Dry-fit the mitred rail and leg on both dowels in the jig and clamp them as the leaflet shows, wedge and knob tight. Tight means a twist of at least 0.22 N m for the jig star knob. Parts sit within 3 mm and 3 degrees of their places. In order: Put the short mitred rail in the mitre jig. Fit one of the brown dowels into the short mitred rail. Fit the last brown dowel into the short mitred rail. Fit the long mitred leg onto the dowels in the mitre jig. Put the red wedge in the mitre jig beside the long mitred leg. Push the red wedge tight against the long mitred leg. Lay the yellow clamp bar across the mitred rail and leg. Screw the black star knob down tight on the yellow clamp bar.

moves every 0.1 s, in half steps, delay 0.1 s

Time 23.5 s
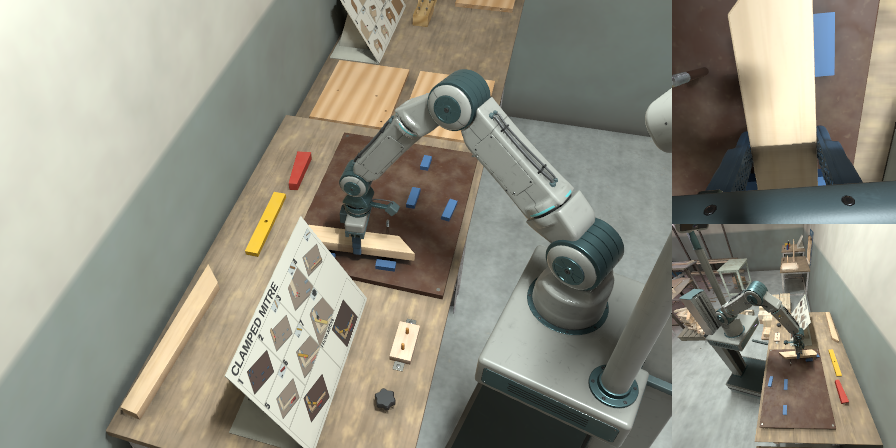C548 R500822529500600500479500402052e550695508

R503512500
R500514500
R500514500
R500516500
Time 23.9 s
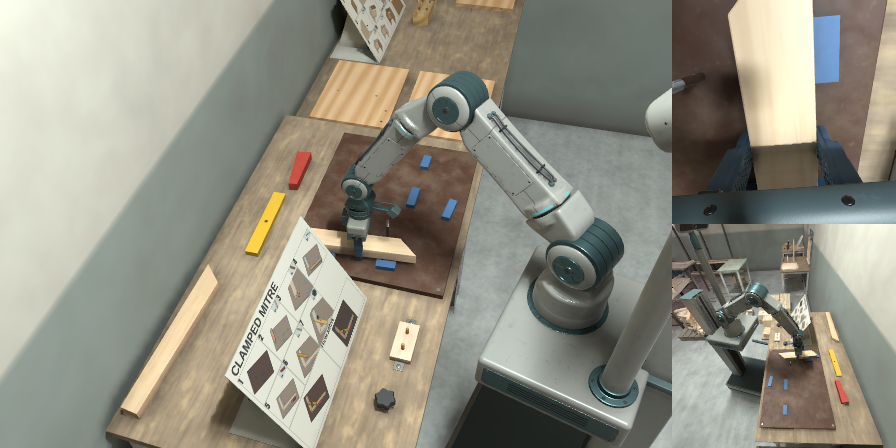C548 R500825529500600500479500402052e549696509

R500516500
hold
R501502498
hold
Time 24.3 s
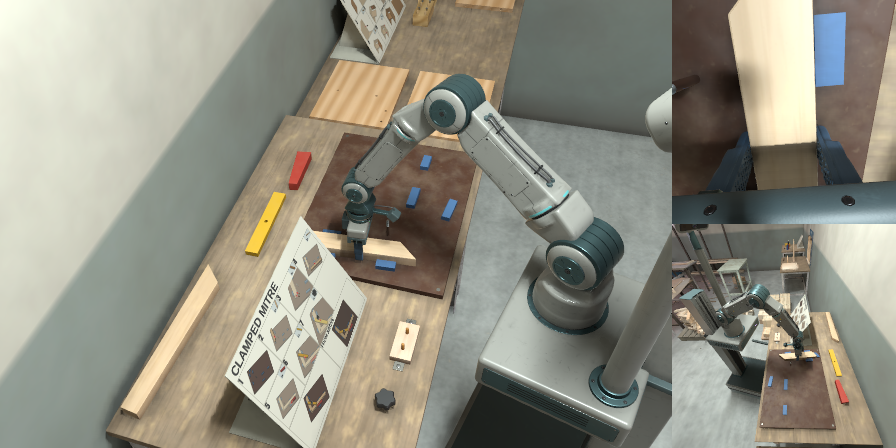C548 R500828529500600500479500402052e548698509

hold
R500502500499500502514
hold
R500500500
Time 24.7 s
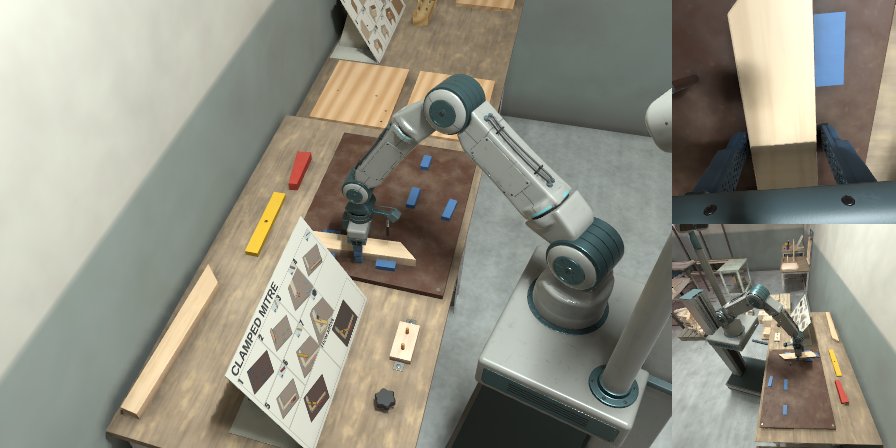C548 R500828529499600500479500402066e548698509

hold
R500484500
R500460500
R500434497500504500500
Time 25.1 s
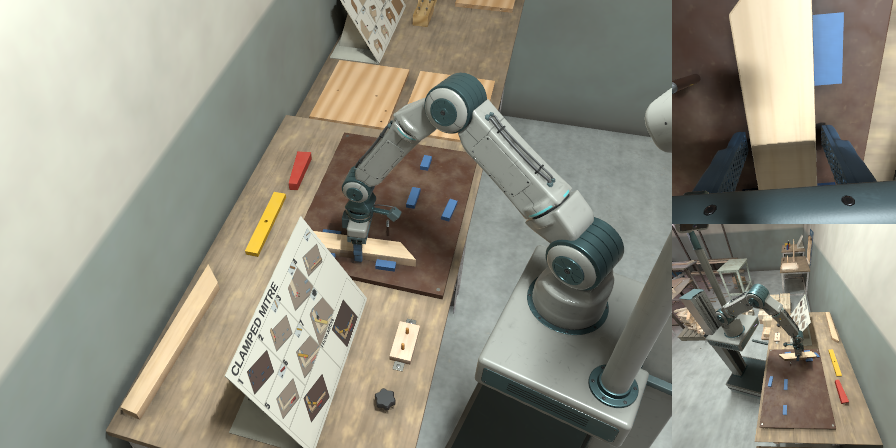C548 R500824529499600500479499402066e549696508

R501416493500508503500
R501406477502518507500
R502400454504530514500
R499404426507542519500
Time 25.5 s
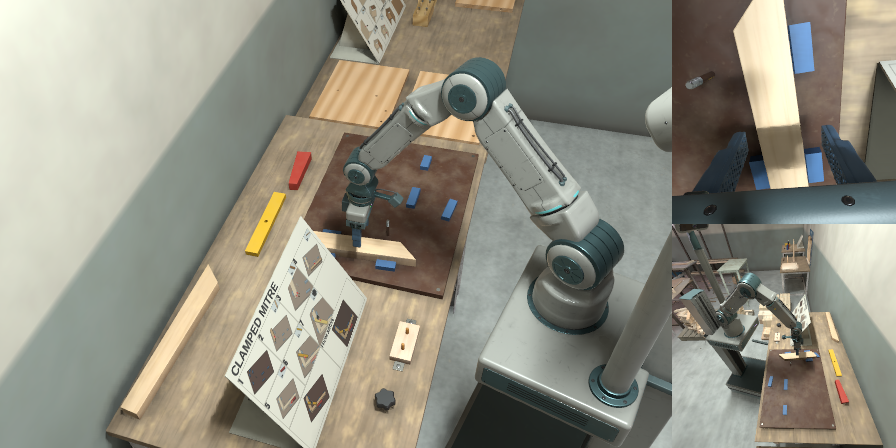C548 R500805524493600502466499406066e557681499

R502418405512550520500
R503442400511548517460e526436386
R504464412511542515460e516458401
R503480424510538513467
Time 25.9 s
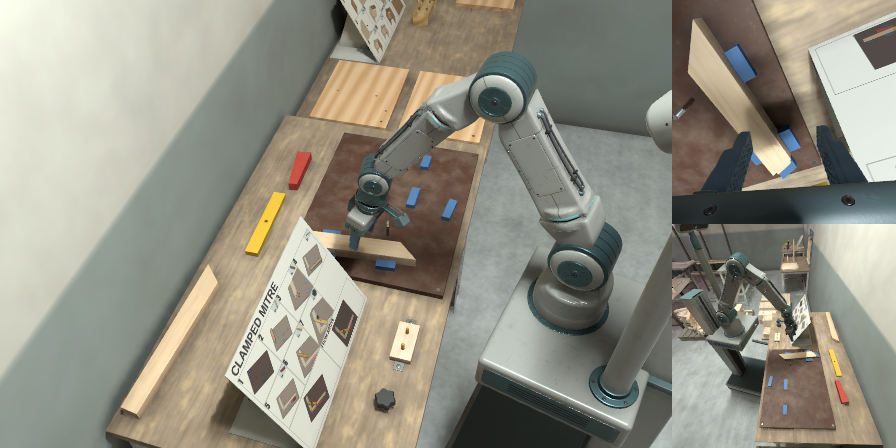C548 R500792504482597514437500422027e563667476

R504488427511534512500
R507496430512532510500
R506502434511532509500
R506506437511530509500
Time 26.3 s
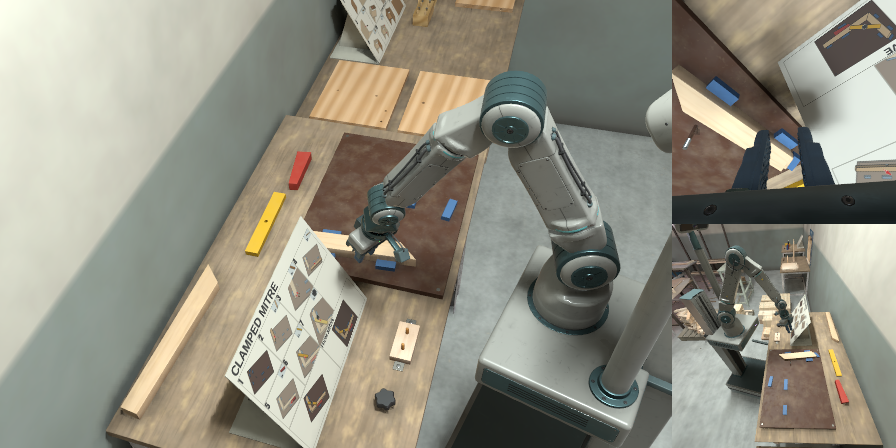C548 R501790490479594526420499440024e562664455

R510510435512530507500
R513516432515532507500
R517522433516534506500
R520524430518538507500
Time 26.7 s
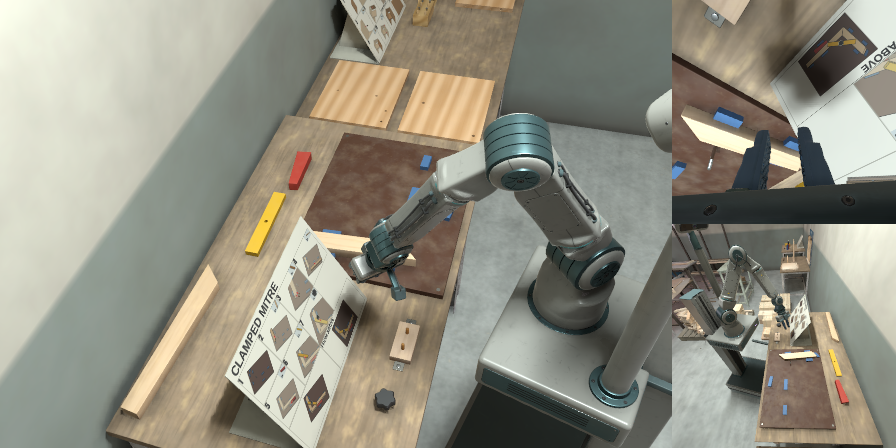C548 R504794476482590540408499460024e560669431

R528532417522548505500
R539542404527556505500e501574359
R546554405529560503500e496590371
R550564419528560500500e485598393
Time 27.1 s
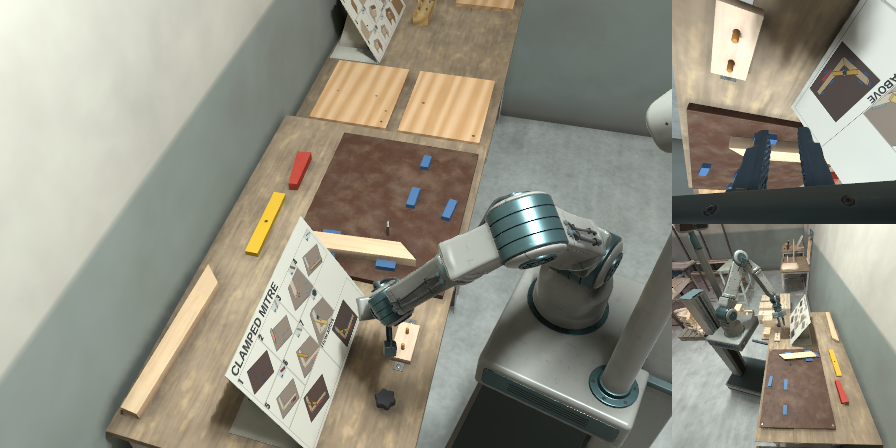C548 R511802457498580560400499498024e560684402

R547576448524552497500
R539582475518540497500
R527572499510524498500
R516552509504512498500
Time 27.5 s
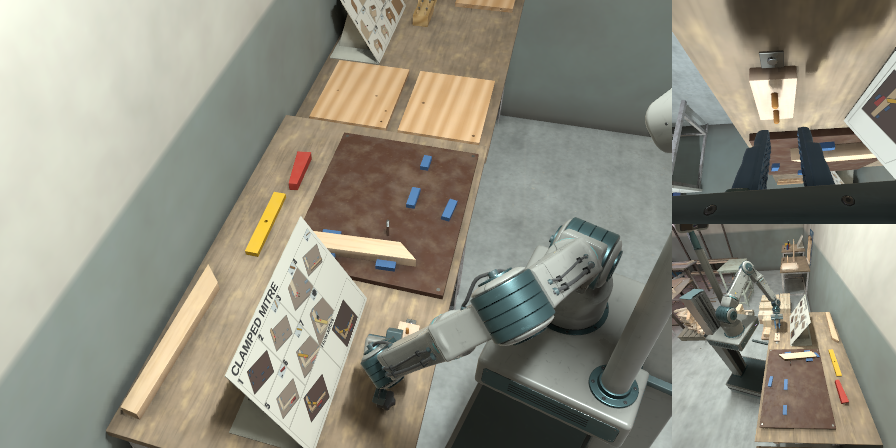C548 R519818450519571568404499527024e553704390

R508526509
R502508504
hold
R500500500500500500500
R500502503
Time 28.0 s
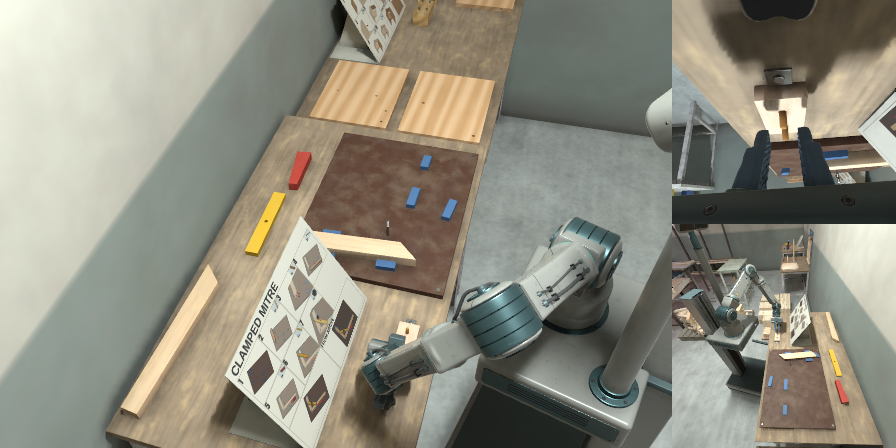C548 R520821451520571568404499529024e551707389

R503512513
R506522524
R506526524
R506522518
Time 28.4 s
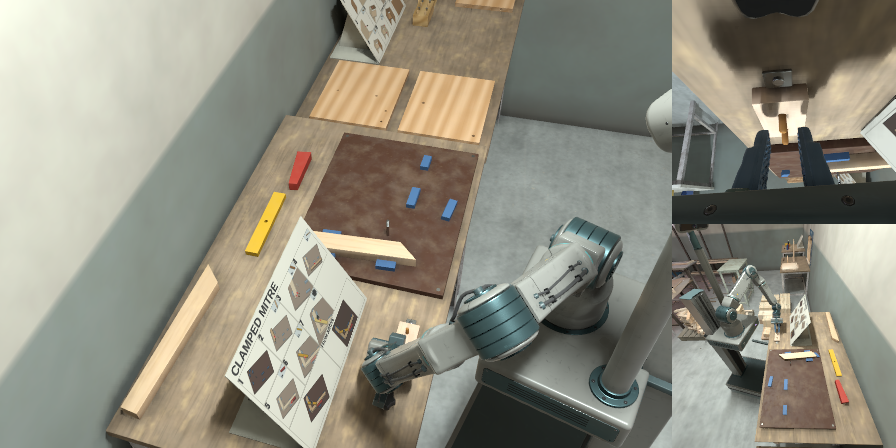C548 R521824454521570568404499529024e549710389

R504514508
hold
R500500500
R500498500500500500476
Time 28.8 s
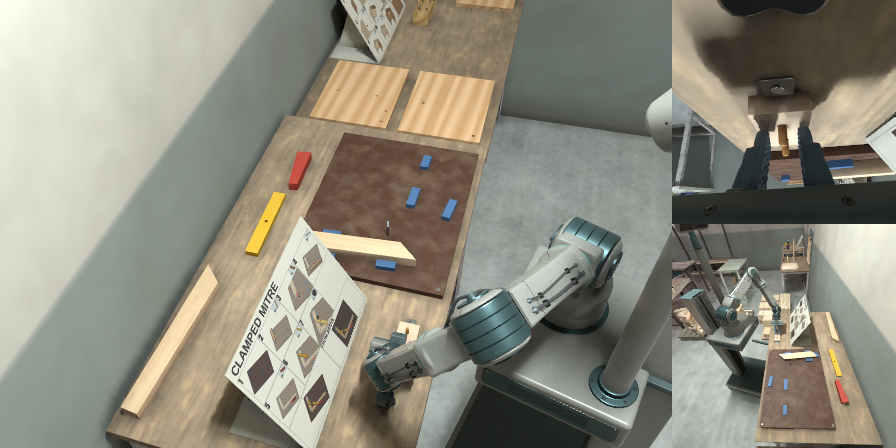C548 R521827456520570568404499529024e548711389

hold
hold
hold
hold
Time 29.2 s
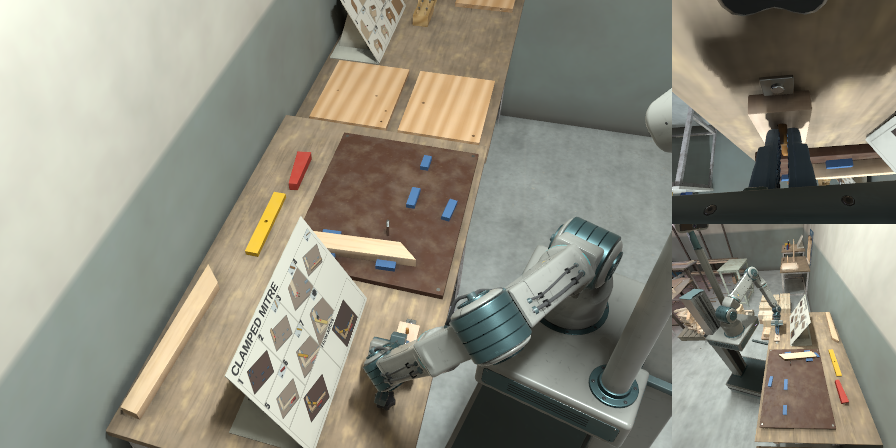C548 R521827456520570568404499529006e548711389

hold
R502490501
R502476501
R502462501499500502500
R500454503496502502500
